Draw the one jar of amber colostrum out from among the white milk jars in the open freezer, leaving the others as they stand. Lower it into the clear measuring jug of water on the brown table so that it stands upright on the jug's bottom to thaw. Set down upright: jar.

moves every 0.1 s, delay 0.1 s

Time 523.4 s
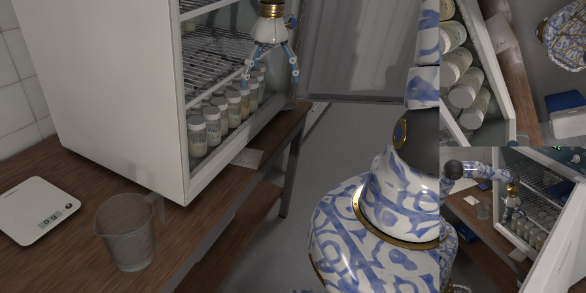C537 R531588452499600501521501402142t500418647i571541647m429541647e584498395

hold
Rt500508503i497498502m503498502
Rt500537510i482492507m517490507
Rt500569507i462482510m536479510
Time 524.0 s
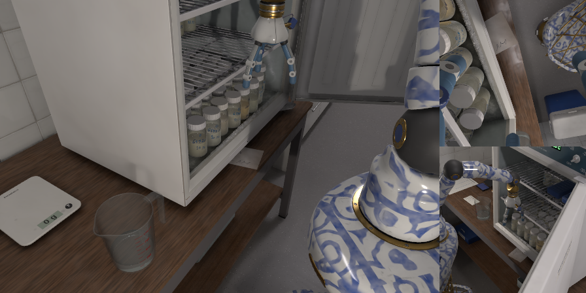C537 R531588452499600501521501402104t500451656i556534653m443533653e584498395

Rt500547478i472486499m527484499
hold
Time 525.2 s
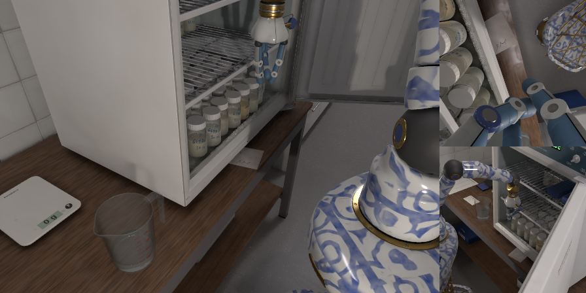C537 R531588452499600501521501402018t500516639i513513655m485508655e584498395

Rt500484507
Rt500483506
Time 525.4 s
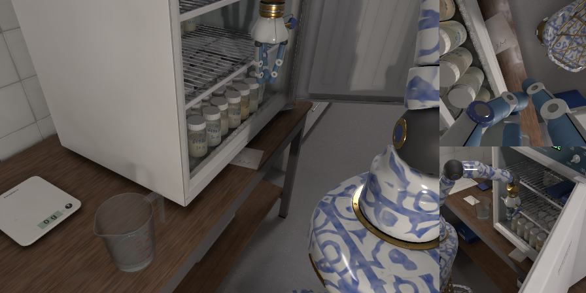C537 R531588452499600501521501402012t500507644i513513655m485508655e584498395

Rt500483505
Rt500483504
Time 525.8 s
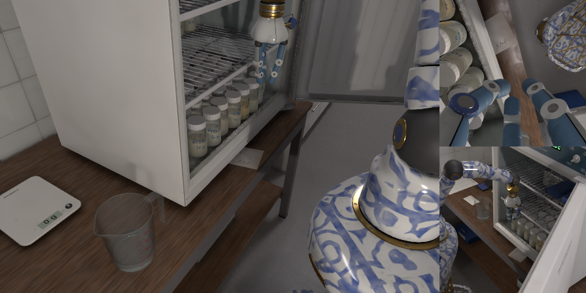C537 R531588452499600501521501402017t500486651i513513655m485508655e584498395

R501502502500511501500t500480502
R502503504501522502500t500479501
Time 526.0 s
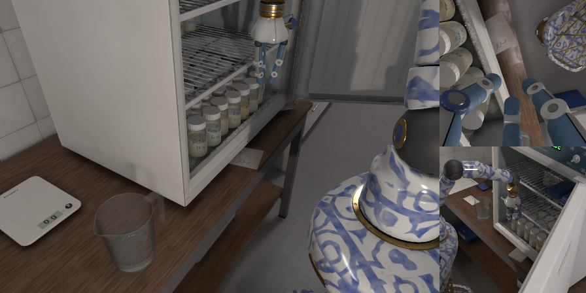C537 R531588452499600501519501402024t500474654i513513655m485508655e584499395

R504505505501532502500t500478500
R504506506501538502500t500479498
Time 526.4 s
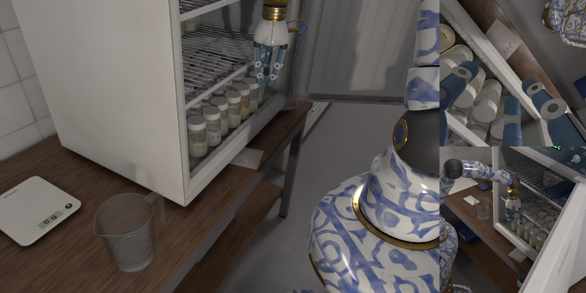C537 R533591454497600502478501402042t500448654i513513655m485508655e582498394

R505507507500543504500t500485495
R504507507500543504500t500485495
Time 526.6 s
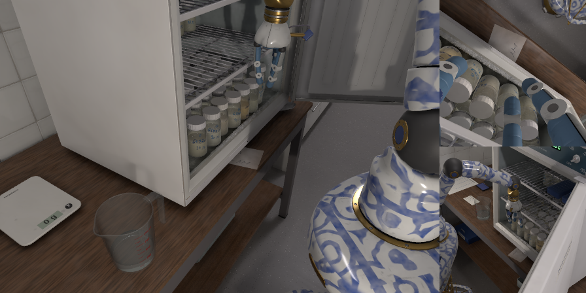C537 R533592455495600503450500414049t500438652i513513655m485508655e582497393

R504507507499542504500
R504507507498542505500
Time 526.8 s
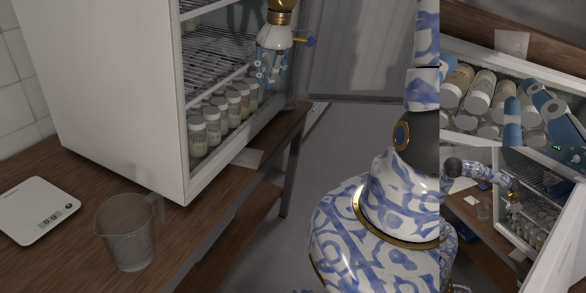C537 R534594457493600505425498434055t500429649i513513655m485508655e580497393

R505507507498543505500t500497499e500501501
R505507507498543505500t500497499
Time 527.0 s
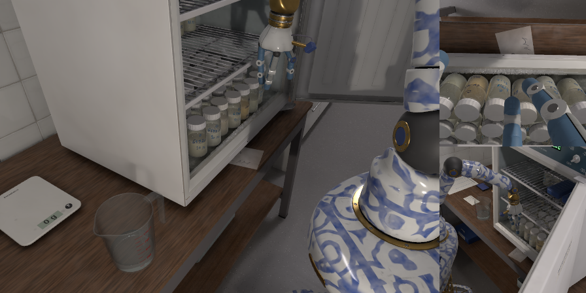C537 R535595458491599506409494459058t500424647i513513655m485508655e580497393

R505507507497542505500t500497499
R504507507497542506500
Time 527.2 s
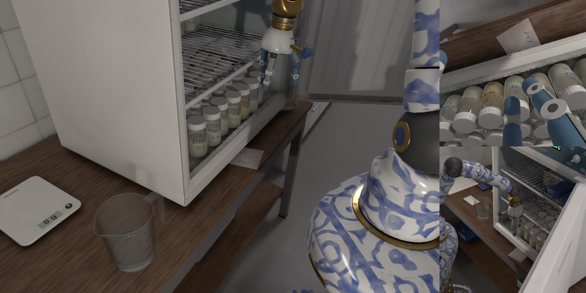C537 R536597460489599507401490489059t500422647i513513655m485508655e580497393

R504507508496542506500t500498500
R505507507496542506500t500499500
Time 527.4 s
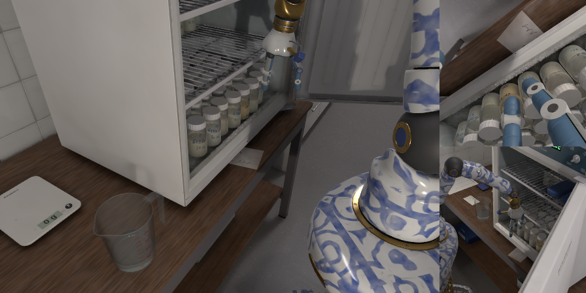C537 R537598462487599508403486520060t500421646i513513655m485508655e579498393

R504507507496542506500
R504507507495542506500
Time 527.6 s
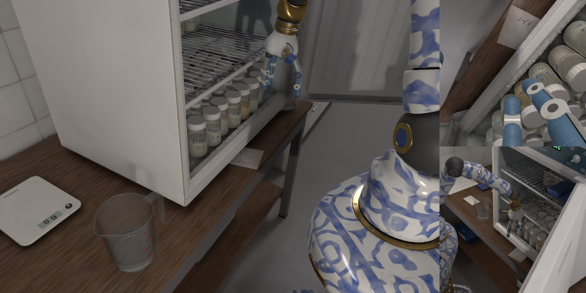C537 R538600463485599509414483549061t500420646i513513655m485508655e578498393

R504507507495542507500
R505507507495542507500
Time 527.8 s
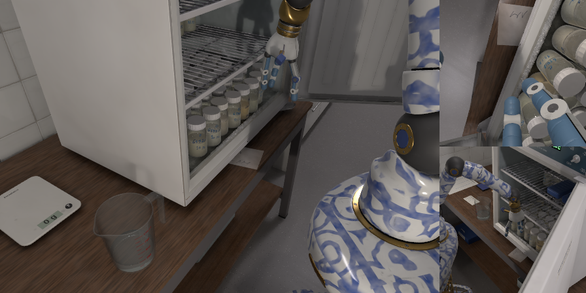C537 R539601465484598510434482573061t500420646i513513655m485508655e577498394

R505507507494542507500
R505507507494541508500
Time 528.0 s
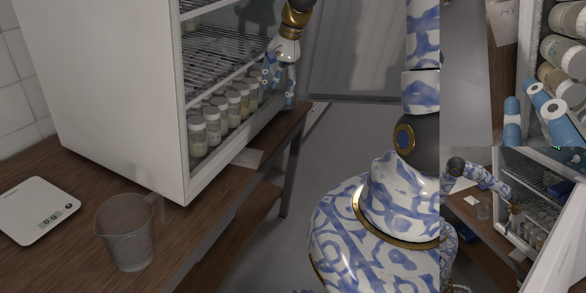C537 R540603466482598512460482590061t500420646i513513655m485508655e576498394

R505507508494541508500e500502504
R504507507493541508500
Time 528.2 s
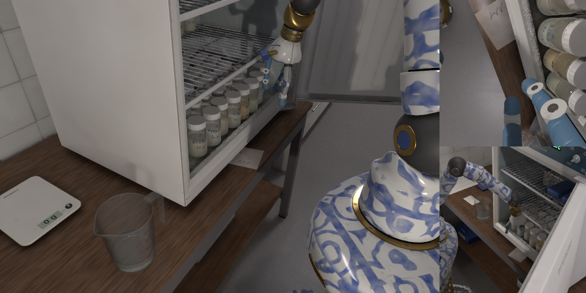C537 R541604468480597513490485598061t500420646i513513655m485508655e575499395

R504507507492541508500
R504507507492541509500
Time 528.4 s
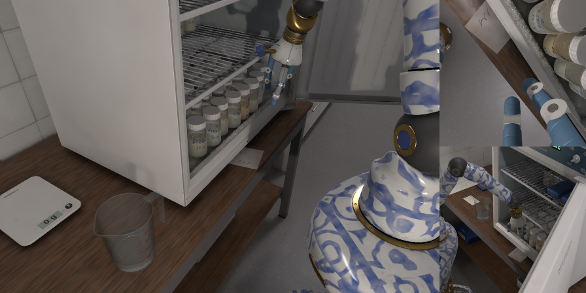C537 R542606469478597514520490597061t500420646i513513655m485508655e575500396

R505507507492541509500
R505507507492541509500
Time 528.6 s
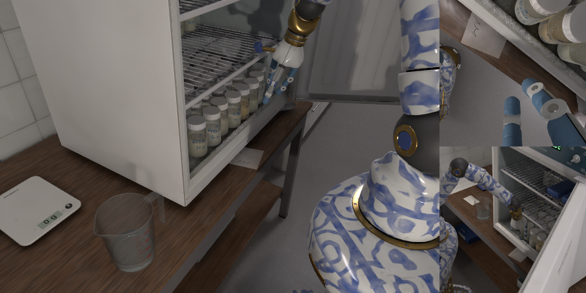C537 R542607471476596515548498588061t500420646i513513655m485508655e574500397

R505507507491540509500
R504507507490540510500
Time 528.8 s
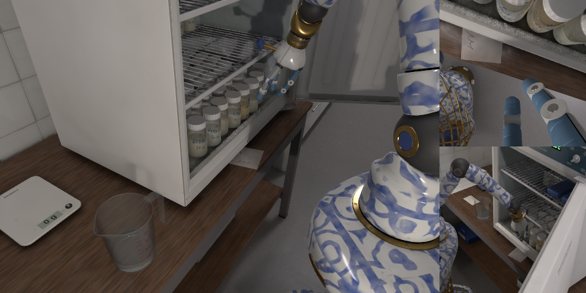C537 R543609473475595516572507569061t500420646i513513655m485508655e573501398

R505507508490540510500
R505507507490540510500
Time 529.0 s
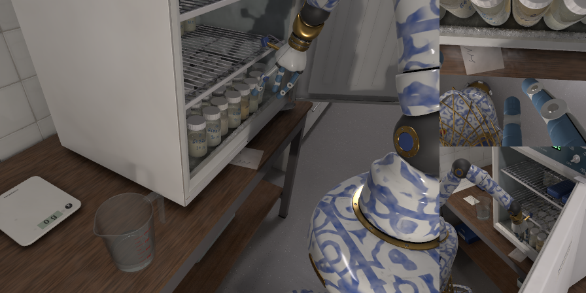C537 R544610474473595517588517545061t500420646i513513655m485508655e572502399

R504507507490540510500e499504506
R504507507489540510500e499505506
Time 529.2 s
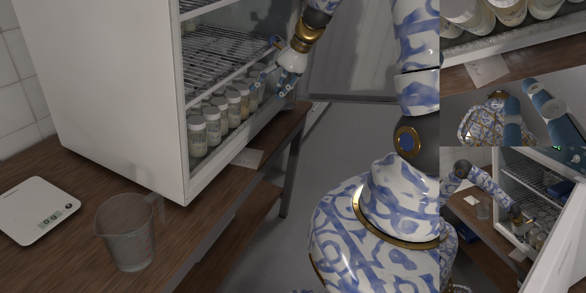C537 R545612476471594518595527516061t500420646i513513655m485508655e571503400

R504507508489539510500
R495510512491533510500
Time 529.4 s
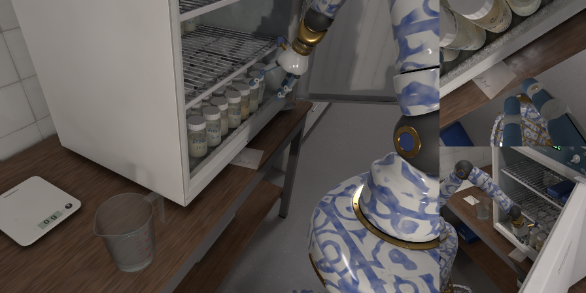C537 R546614477469593520593534486061t500420646i513513655m485508655e571504402

R482514517495523510500
R476515518499512508500
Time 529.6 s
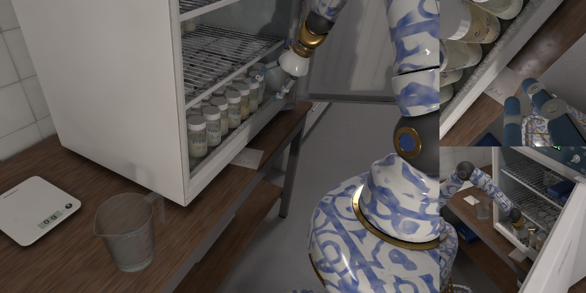C537 R546615480467592521584538461061t500420646i513513655m485508655e570506404

R478511515501504505500
R486506509502501503500
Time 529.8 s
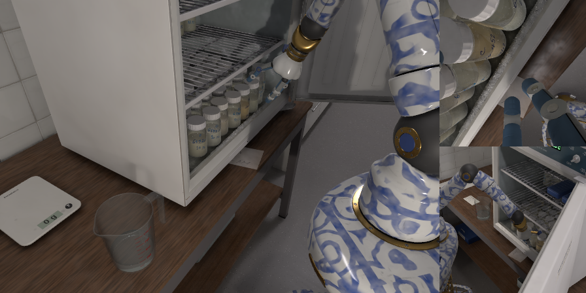C537 R540619484464590523576543452061t500420646i513513655m485508655e568509407

R493503503
hold
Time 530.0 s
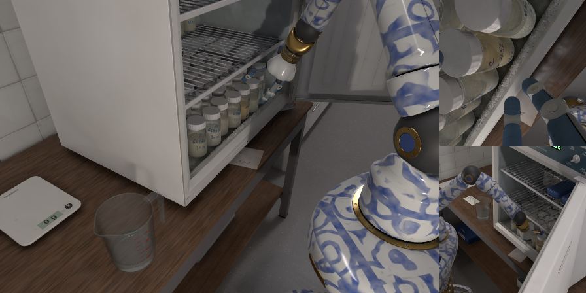C537 R537620486462589524575545451061t500420646i513513655m485508655e567511409

hold
R499500501
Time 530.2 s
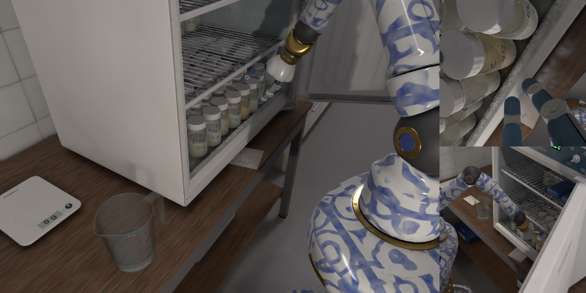C537 R537621486462589525575545452061t500420646i513513655m485508655e568511409

R493503503500499500500
R486506506
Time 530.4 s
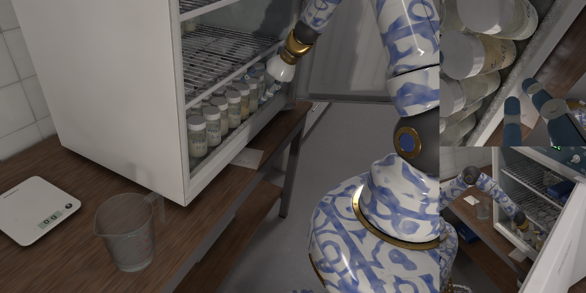C537 R537621486462589525575545452061t500420646i513513655m485508655e568511409

R483508509
R484510510501500501500
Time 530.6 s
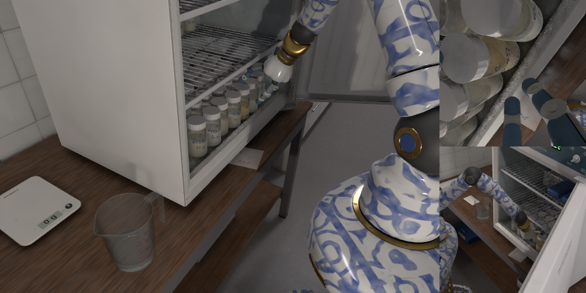C537 R534622487462589524575545452061t500420646i513513655m485508655e566513411

R487511508
R490511506
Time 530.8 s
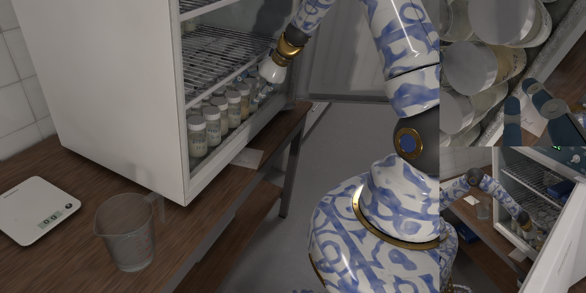C537 R530624489461589524575546452061t500420646i513513655m485508655e564516412

R493510503
R497509502
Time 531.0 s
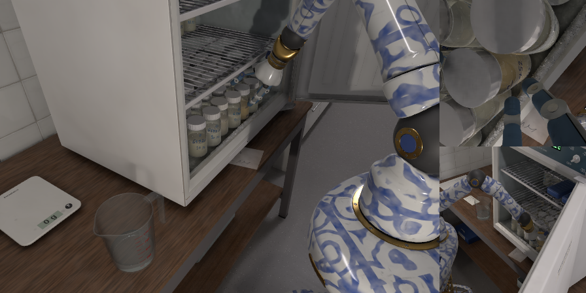C537 R528626491461589525575546453061t500420646i513513655m485508655e563518414

R500506500500500499500
R503503499499500498500t500498500
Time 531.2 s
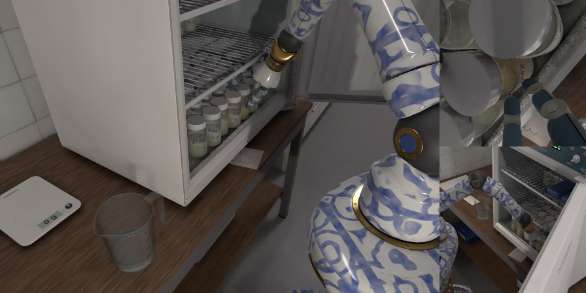C537 R527628491461589525575546453061t500419646i513513655m485508655e563519415

R507501496498500497500t500497500
R511499493497500496500t500498500
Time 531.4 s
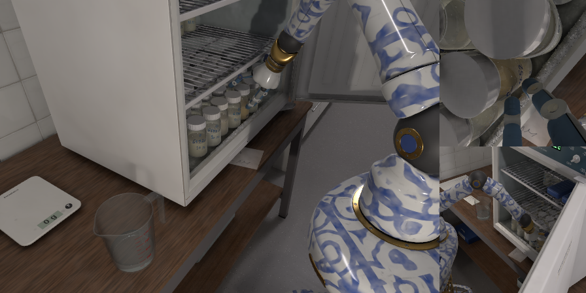C537 R528629491462589524575545453063t500417645i513513655m485508655e562519415

R512494492496500494500t500500501
R510491492495500492500t500504502
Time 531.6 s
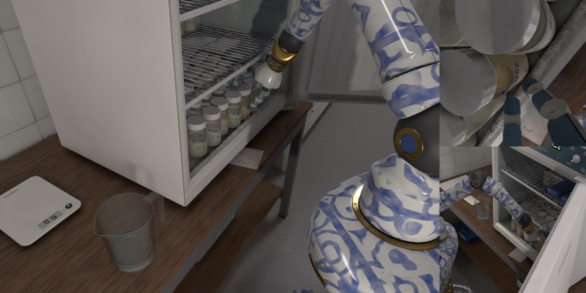C537 R530628490464590523576543452066t500413644i513513655m485508655e562519414

R511489493495500491500t500507503
R512488493495500491500t500511503
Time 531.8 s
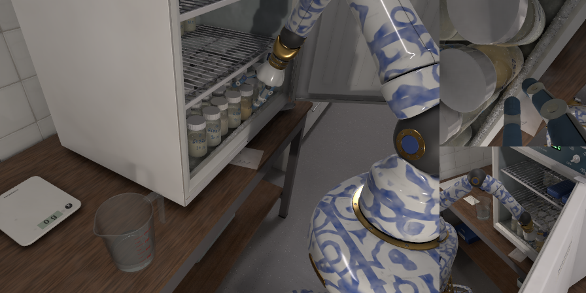C537 R532627488468593520578537451066t500412644i513513655m485508655e559517412

R512488493495500492500t500513503
R511488493495500492500t500511502
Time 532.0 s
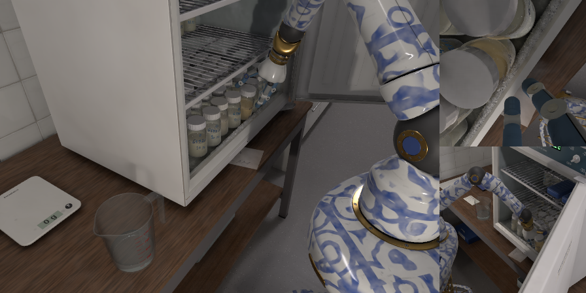C537 R535624486474595517581531449063t500416646i513513655m485508655e557516410

R507492496t500504500
Rt500494498
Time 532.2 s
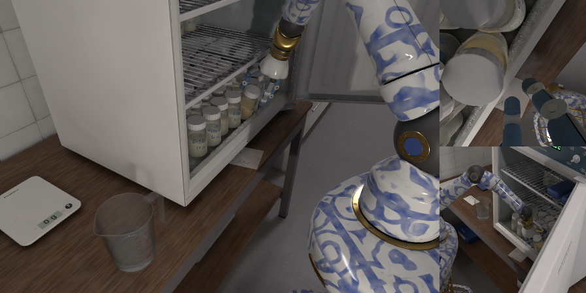C537 R537622485479597514582525449058t500424647i513513655m485508655e555516409

R500499500499500499500t500494499
hold
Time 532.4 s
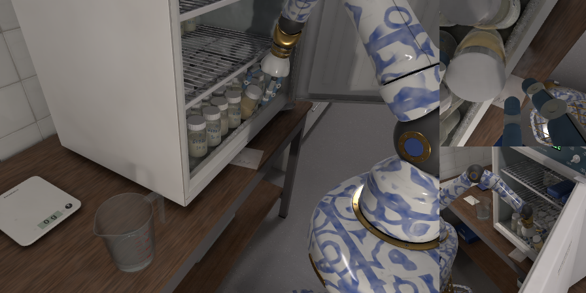C537 R538621485481597513582523448058t500424647i513513655m485508655e555515409

hold
hold
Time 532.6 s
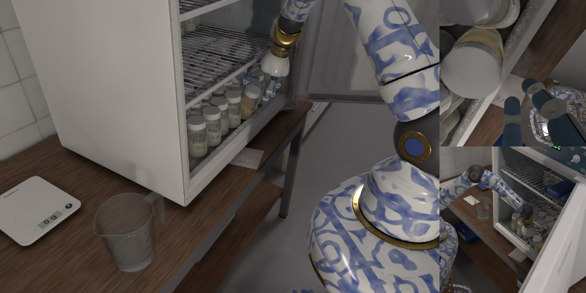C537 R538621484481597512583522448061t500419646i513513655m485508655e554516409

Rt500512501
hold
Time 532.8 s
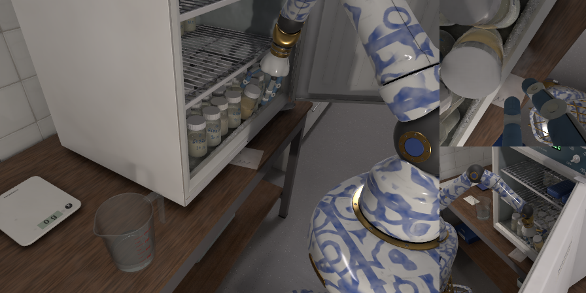C537 R538621485481597512583522448061t500419646i513513655m485508655e554516409

Rt500513501
Rt500513499
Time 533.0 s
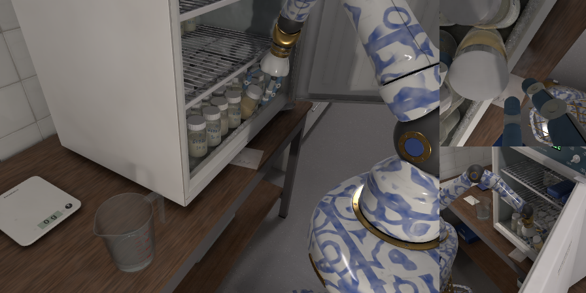C537 R538621485481597512583522448054t500430647i513513655m485508655e554516409

Rt500512499
Rt500514498
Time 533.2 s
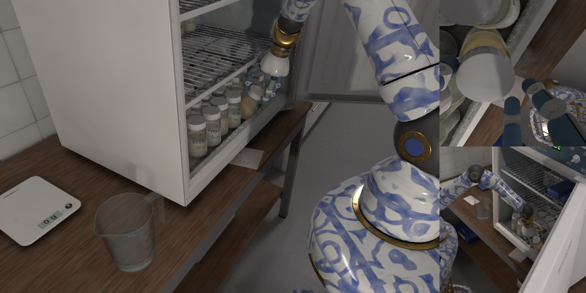C537 R538621485481597512582522448049t500437647i513513655m485508655e554516409

Rt500506499
Rt500499500
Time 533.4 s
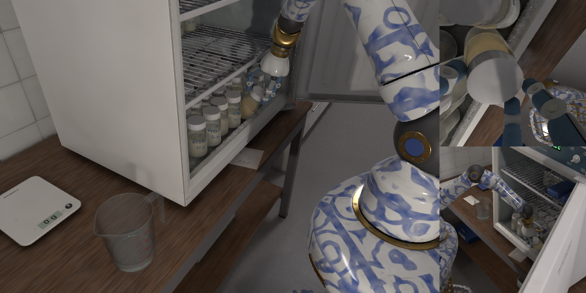C537 R538621485481597512582522448044t500444646i513513655m485508655e554516409

R500500500t500494501
Rt500494501
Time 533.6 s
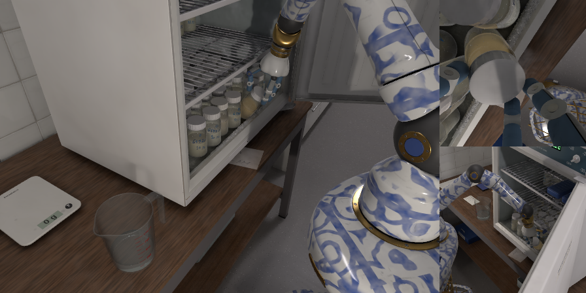C537 R538621485481597512582522448045t500443646i513513655m485508655e554516409

Rt500497501
Rt500500501
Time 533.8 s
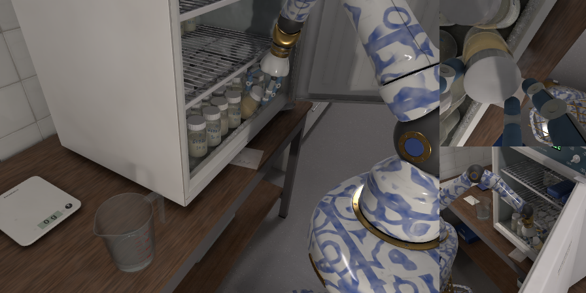C537 R538621485481597512583522448048t500439647i513513655m485508655e554516409

Rt500501500
R500500500501500501500
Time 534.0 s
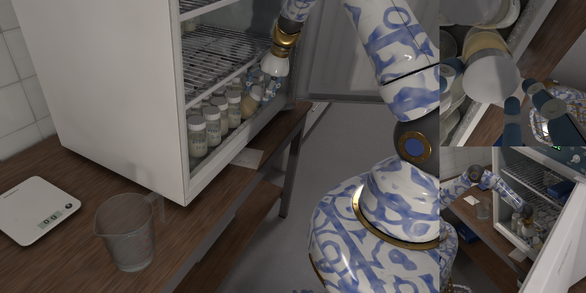C537 R538621485481597512583522448048t500439647i513513655m485508655e554516409

R499502500502500503500
R498503501503500505500
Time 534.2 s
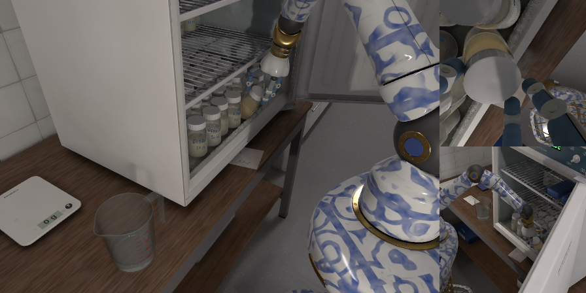C537 R538621485480597513582524448048t500440647i513513655m485508655e555515409

R497504502505500508500
R497504503506500510500
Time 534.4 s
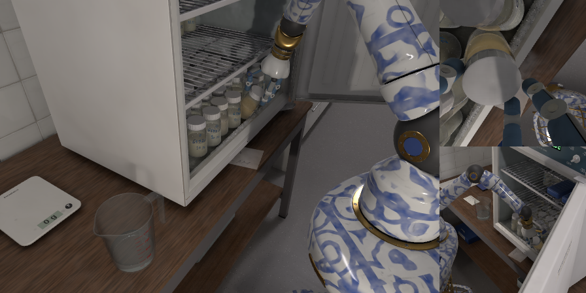C537 R537622485476596515581528449048t500440647i513513655m485508655e556515409

R497505503507500511500
R496504503507500511500
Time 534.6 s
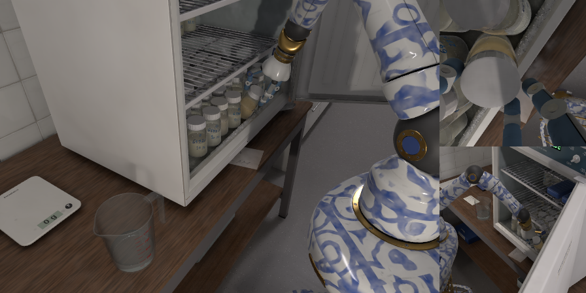C537 R536623486469593520579537450048t500440647i513513655m485508655e560514409

R497503502505500509500
R498502501504500506500
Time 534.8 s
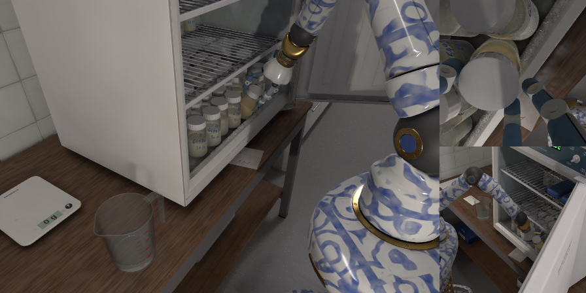C537 R535624487462589524576545452048t500440647i513513655m485508655e565513411

hold
hold
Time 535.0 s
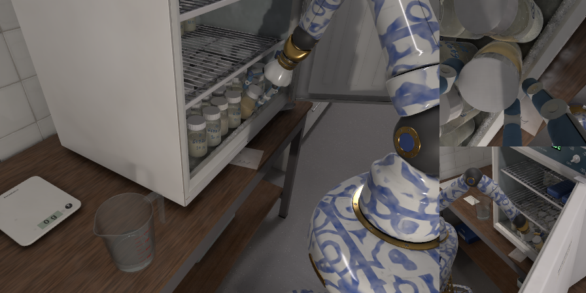C537 R535624487459587526574548453048t500440647i513513655m485508655e568513411

hold
R500500500t500506500
Rt500524500
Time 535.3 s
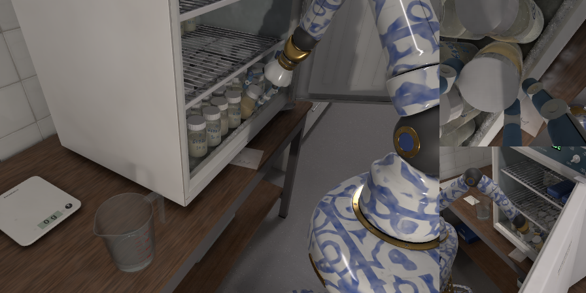C537 R535624487459587527574549454048t500440647i513513655m485508655e568513411

Rt500522501
Rt500522499
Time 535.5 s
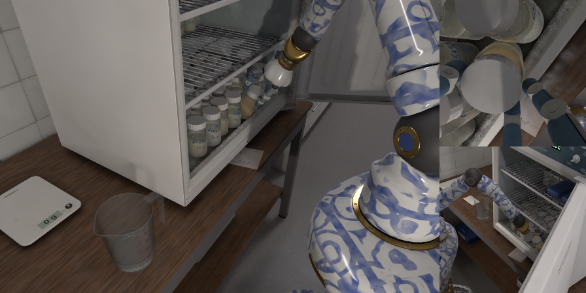C537 R535624487459587527574549454043t500447647i513513655m485508655e568513411

Rt500523497i499496500
Rt500525495m500498500
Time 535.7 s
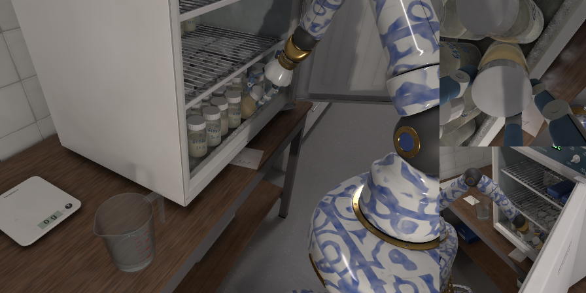C537 R535624487459587527574549454041t500455648i514517656m484510656e569513411

Rt500521496i497491499m500495500
Rt500517496i495487498m501492499
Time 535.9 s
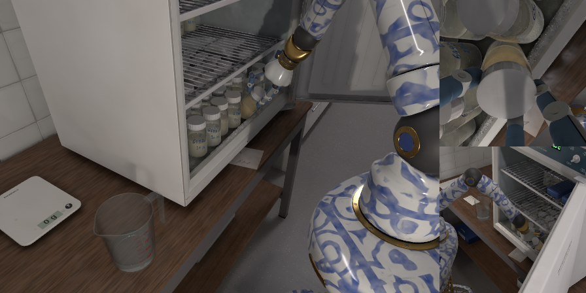C537 R535624487459587527574549454042t500460648i515521656m484514656e569513411

Rt500515496i494485498m504492498
Rt500514496i493485498m506495498
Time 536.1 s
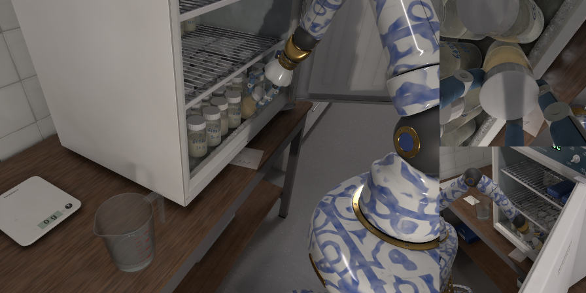C537 R535624487459587527574549454042t500462648i516523656m481512657e569513411

hold
hold
